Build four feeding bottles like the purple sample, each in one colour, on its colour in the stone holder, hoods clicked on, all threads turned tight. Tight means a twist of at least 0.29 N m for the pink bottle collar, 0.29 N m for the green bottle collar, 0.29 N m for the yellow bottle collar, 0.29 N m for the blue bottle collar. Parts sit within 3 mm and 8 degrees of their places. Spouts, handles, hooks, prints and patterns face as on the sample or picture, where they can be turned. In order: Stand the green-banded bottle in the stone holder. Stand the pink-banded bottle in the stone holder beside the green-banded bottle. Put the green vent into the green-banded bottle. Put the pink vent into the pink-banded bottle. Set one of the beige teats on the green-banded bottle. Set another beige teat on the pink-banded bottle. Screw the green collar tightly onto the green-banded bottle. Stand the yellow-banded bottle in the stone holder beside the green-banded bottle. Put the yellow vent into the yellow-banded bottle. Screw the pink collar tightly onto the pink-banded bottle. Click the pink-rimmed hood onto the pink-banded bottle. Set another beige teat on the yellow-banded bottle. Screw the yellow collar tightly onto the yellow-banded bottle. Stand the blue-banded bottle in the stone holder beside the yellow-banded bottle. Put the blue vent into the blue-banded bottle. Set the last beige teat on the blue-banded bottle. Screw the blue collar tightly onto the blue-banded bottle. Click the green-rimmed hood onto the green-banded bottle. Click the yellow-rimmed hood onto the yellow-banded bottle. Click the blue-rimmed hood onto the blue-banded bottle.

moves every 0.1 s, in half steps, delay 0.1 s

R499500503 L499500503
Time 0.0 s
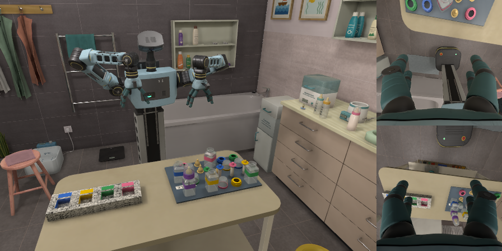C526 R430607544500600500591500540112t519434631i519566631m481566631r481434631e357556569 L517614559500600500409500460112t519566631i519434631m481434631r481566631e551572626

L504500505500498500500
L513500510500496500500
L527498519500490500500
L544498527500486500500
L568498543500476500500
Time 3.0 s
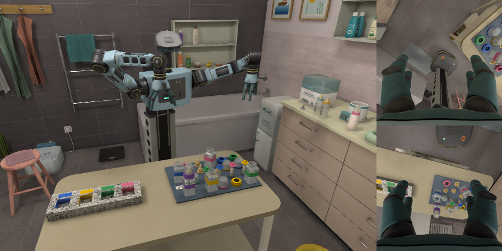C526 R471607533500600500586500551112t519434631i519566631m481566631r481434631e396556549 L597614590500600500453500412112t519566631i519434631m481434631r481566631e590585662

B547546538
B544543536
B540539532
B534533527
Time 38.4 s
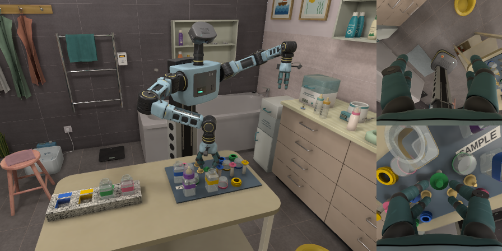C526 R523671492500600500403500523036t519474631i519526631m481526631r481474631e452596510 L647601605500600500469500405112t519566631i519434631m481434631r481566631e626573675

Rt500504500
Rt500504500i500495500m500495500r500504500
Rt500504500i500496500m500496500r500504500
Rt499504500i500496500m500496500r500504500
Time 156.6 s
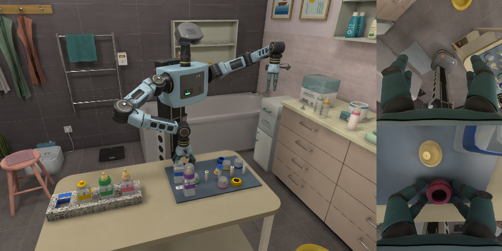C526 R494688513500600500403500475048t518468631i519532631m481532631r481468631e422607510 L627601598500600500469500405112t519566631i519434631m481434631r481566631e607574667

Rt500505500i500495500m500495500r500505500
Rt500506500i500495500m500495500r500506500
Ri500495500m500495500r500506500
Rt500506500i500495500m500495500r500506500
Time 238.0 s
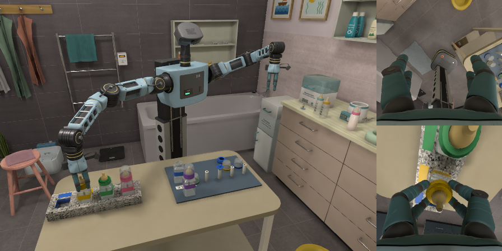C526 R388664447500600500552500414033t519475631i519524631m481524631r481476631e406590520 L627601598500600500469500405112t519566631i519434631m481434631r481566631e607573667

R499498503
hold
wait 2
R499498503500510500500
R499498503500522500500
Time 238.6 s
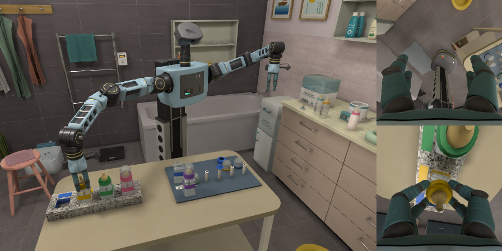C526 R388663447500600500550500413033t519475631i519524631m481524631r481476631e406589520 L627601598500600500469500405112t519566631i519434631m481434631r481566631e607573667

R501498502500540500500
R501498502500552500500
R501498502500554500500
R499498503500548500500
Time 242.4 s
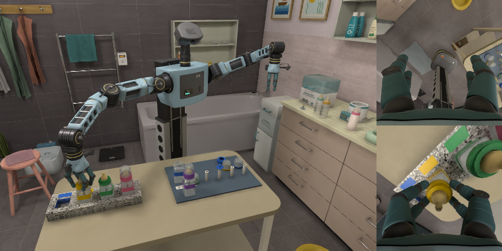C526 R388663447499600500590501456037t518474631i519526631m481525631r481474631e406590519 L627601598500600500469500405112t519566631i519434631m481434631r481566631e607573667

Rt500506499i500491498m500492498r500509498
hold
Rt500505499
hold
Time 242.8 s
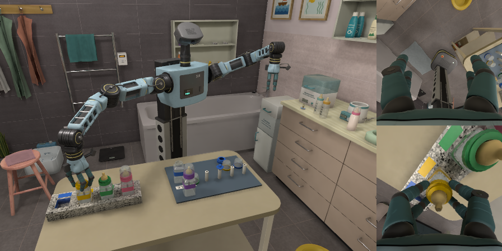C526 R388663447500600500585501447034t518475631i519525631m481524631r481475631e406590519 L627601598500600500469500405112t519566631i519434631m481434631r481566631e607573667

R502498504500506500500
R502498504500518500500
R502498504498538501500
R499498503498560501500
R499498503498568501500
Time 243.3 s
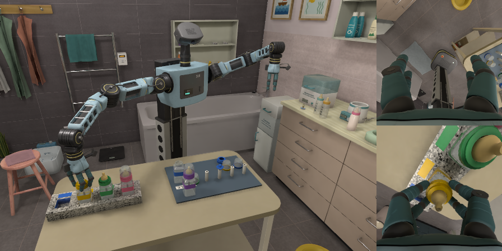C526 R388664447500600500578501437034t518475631i519525631m481524631r481475631e406590519 L627601598500600500469500405112t519566631i519434631m481434631r481566631e607573667

R499498503500566500500
R499498503500550500500t500506498i500489497m500490497r500510497
R499498503500530500500t500505499i500492498m500492498r500508498
hold
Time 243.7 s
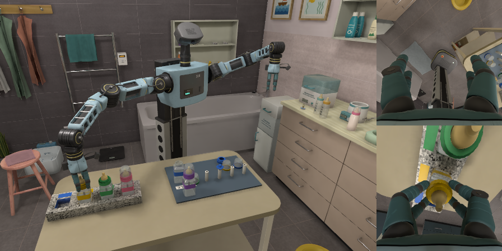C526 R388664447499600500553501415034t518475631i519525631m481524631r481475631e406590519 L627601598500600500469500405112t519566631i519434631m481434631r481566631e607573667

Ri500491498
R502498504500502500500t500507498i500490497m500490497r500510497
Ri500488497m500489497r500511497
Rt500508498m500488497r500512497
R499498503500502500500
R499498503500510500500
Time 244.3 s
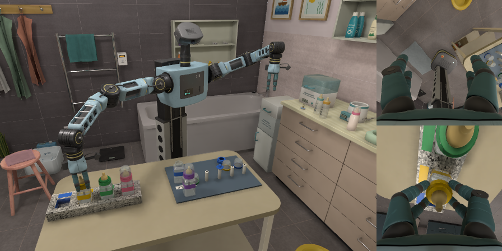C526 R388664447499600501550501413033t518475631i519525631m481524631r481476630e406590519 L627601598500600500469500405112t519566631i519434631m481434631r481566631e607573667

R499498503500522500500
R500498504500540500500
R500498504500552500500
R500498504498554501500
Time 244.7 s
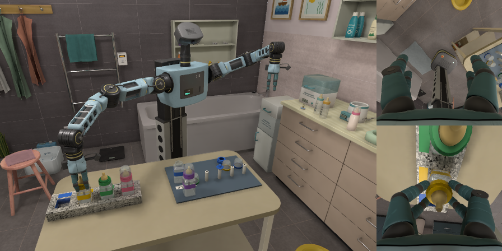C526 R388664447500600501538501408033t518475631i519525631m481524631r481476630e406590519 L627601598500600500469500405112t519566631i519434631m481434631r481566631e607573667

R501498502498548501500
R501498502500534500500
hold
hold
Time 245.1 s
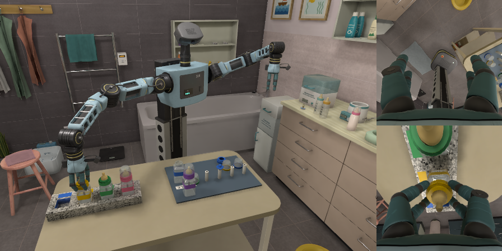C526 R388664447500600501516501401033t518475631i519524631m481524631r481477630e406590519 L627601598500600500469500405112t519566631i519434631m481434631r481566631e607573667

hold
hold
R500496504498502501500t500506499i500492498m500490497r500507498
R500496504498498501500t500502499i500497499m500497499r500502499
R500494504498492501500t500499500i500501500m500501500r500499500
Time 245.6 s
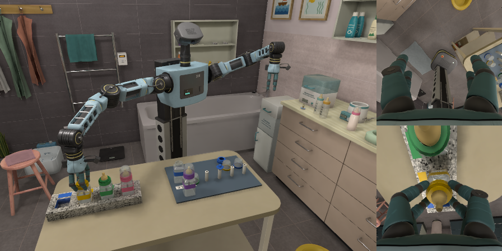C526 R388664447500600501515501401033t518475631i519524631m481524631r481476630e406590519 L627601598500600500469500405112t519566631i519434631m481434631r481566631e607573667

R500494504500482500500t500497500i500503500m500503500r500497500
R500492504500464500500t500495500i500505500m500505500r500495500
R501494502500442500500t500493500i500508500m500507500r500493500
R501496502500418500500t500496500m500505500r500494500
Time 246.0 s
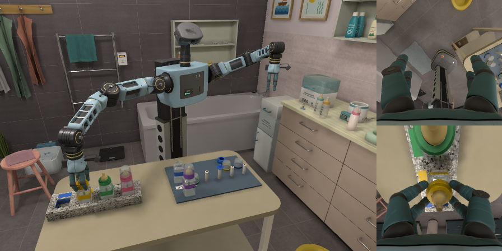C526 R388663448499600500524500403039t518472631i519527631m481527631r481473631e406589520 L627601598500600500469500405112t519566631i519434631m481434631r481566631e607573667

R501498502499402498500i500504500
R500498504499396498500i500501500
R500498504500400500500
R500498504500414500500
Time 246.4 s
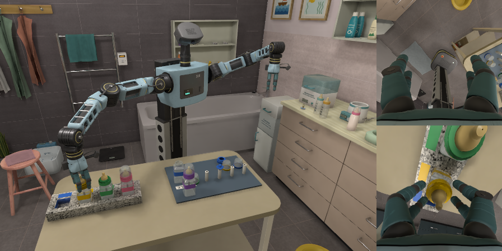C526 R388663447500600500566500425049t518468631i519533631m481532631r481468631e406589520 L627601598500600500469500405112t519566631i519434631m481434631r481566631e607573667

R501498502500432500500
R501498502500456500500
hold
hold
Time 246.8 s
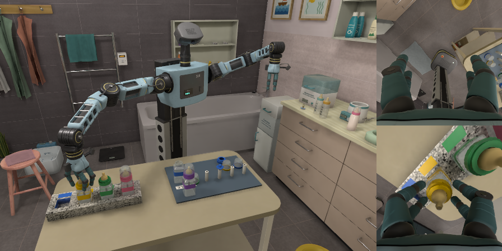C526 R388663447500600500591500458049t518468631i519533631m481532631r481468631e406589520 L627601598500600500469500405112t519566631i519434631m481434631r481566631e607573667

hold
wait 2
R500500504500504500500t501505500i500495500m500495500r500505500
R500502504500506500500
R499502503500510500500i500495500m500495500
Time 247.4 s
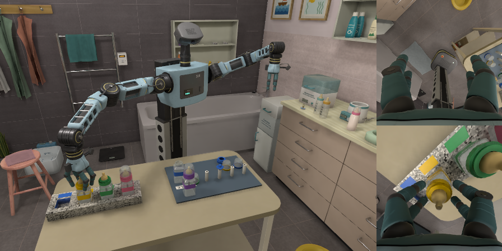C526 R388663447500600500592500461047t518469631i519532631m481531631r481468631e406589520 L627601598500600500469500405112t519566631i519434631m481434631r481566631e607573667

R499500503500514500500t500504500i500495500m500495500r500504500
R501498502500528500500t500504500i500495500m500495500r500504500
R501498502498540501500t500504500i500495500m500495500r500504500
R499498503498546501500t500499500i500500501m500500499r500504500
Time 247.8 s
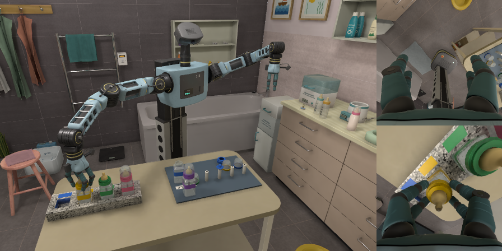C526 R388663447500600500589500454036t519474631i519526631m481527631r481473631e406589519 L627601598500600500469500405112t519566631i519434631m481434631r481566631e607573667

R499498503500544500500t500502499i500496499m500494498
R499498503500532500500t500506498i500492497m500489497r500507498
Rt500509498i500487496m500485496r500512497
hold
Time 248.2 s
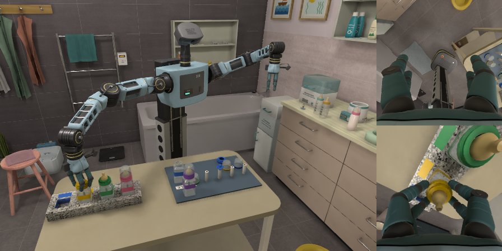C526 R388663447500600500577500436033t519475630i519524631m481525631r481475631e406589519 L627601598500600500469500405112t519566631i519434631m481434631r481566631e607573667

Rm500488497
hold
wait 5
R497498503500514500500t500509498i500484495m500484495r500515495
R497498503500522500500m500483495r500516495
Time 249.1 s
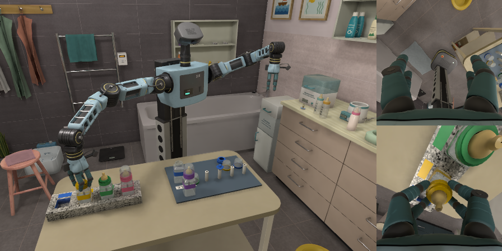C526 R388663447500600500575500434031t519476630i519524631m481524631r481476631e406589520 L627601598500600500469500405112t519566631i519434631m481434631r481566631e607573667

R497498503500532500500i500483495
R499498503500536500500r500516495
hold
R499498503500520500500
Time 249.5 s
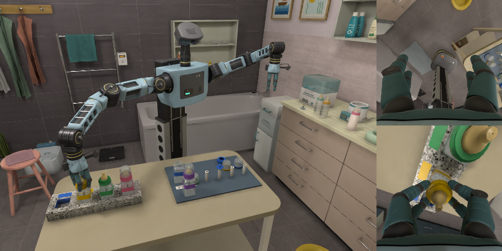C526 R388663447500600500566500424031t519476630i519523631m481524631r481476631e406589519 L627601598500600500469500405112t519566631i519434631m481434631r481566631e607573667

hold
hold
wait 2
R499496503t500505499i500492498m500491498r500509498
Rt500500499i500499500m500499500r500499500
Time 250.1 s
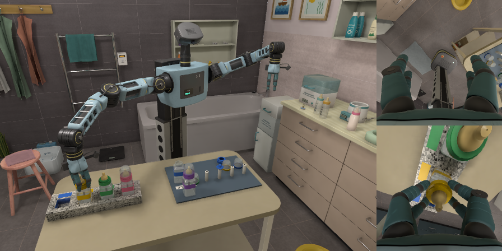C526 R388663447500600500563500422031t519476630i519523631m481524631r481476631e406590519 L627601598500600500469500405112t519566631i519434631m481434631r481566631e607573667

R500492504t500498500i500502500m500502500r500498500
R500488504t500496500i500504500m500504500r500496500
R500482504t500493501i500508500m500507500r500494500
R502474504i500508500r500493500
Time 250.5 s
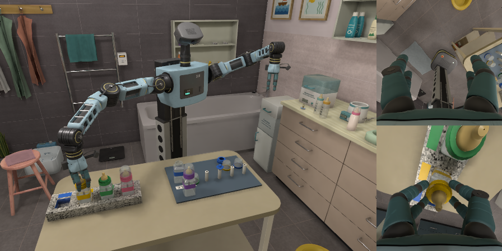C526 R387662448500600500561500421038t519473630i519526631m481528631r481472631e406589520 L627601598500600500469500405112t519566631i519434631m481434631r481566631e607573667

R504460505498500501500i500505500m500504500r500496500
R509444505498496501500e489470515
R520426511500492500500e488454523
R536412518499486498500e485444526
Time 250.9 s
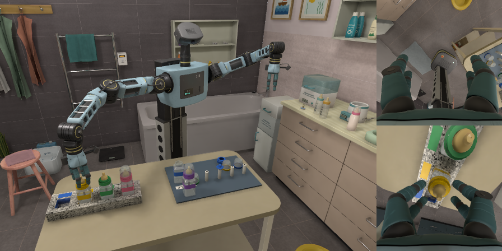C526 R388656448499600500561500421048t519468631i519532631m481532631r481467631e405585521 L627601598500600500469500405112t519566631i519434631m481434631r481566631e607573667

R564410529499476498500
R594416543500464500500
R625442556502452499500
R647468566502444499500
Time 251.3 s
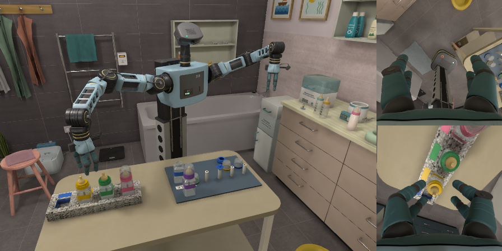C526 R399643452499600499571500430048t519468631i519532631m481532631r481467631e403575526 L627601598500600500469500405112t519566631i519434631m481434631r481566631e607574667

R658494570501438497500
R665508572501436497500e496476521
R665514572501436497500e499492507
R667518573503436497500e502508490
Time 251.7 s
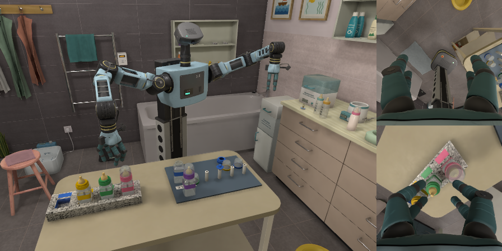C526 R423641462499600499590501457048t519468631i519532631m481532631r481467631e402566532 L627601598500600500469500405112t519566631i519434631m481434631r481566631e607573667

R667518573501436497500e506520478
R669520572501436497500
R667520571501434497500
R667520571501434497500
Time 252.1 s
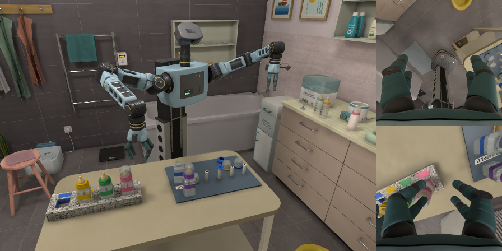C526 R449644472499600499599501490048t519468631i519532631m481532631r481467631e402567530 L627601598500600500469500405112t519566631i519434631m481434631r481566631e607573667

R667522571501434497500
R664524570501436497500e552708422
R653526566501442497500e580734432
R641528558501448497500e603708446
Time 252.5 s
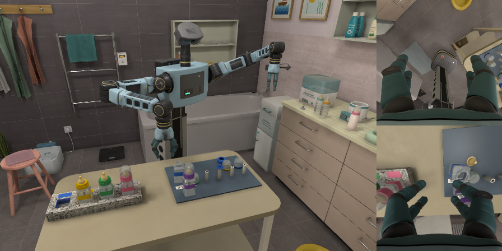C526 R475648483499600500597501526048t519468631i519532631m481532631r481467631e406585519 L627601598500600500469500405112t519566631i519434631m481434631r481566631e607573667

R622534548499456498500e604652463
R600538542499462498500
R567538530499474498500
R539534520499484498500
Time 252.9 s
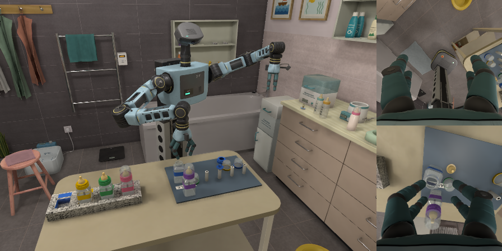C526 R494654490499600500588500548048t519468631i519532631m481532631r481467631e421614512 L627602598500600500469500405112t519566631i519434631m481434631r481566631e607574667

R515524511
R504514505
hold
hold
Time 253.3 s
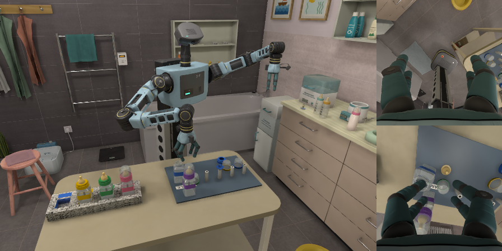C526 R498658492500600500585500552048t519468631i519532631m481532631r481467631e425618512 L627601598500600500469500405112t519566631i519434631m481434631r481566631e607574667

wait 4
R497500499
hold
hold
hold
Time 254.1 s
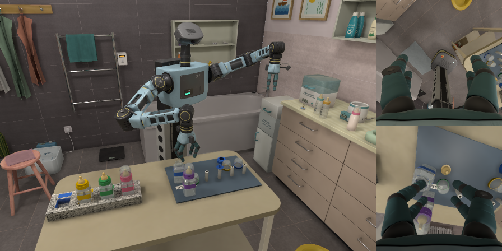C526 R498658492500600500585500552048t519468631i519532631m481532631r481467631e425618512 L627601598500600500469500405112t519566631i519434631m481434631r481566631e607574667

hold
B498496503
B492485510
B484471519
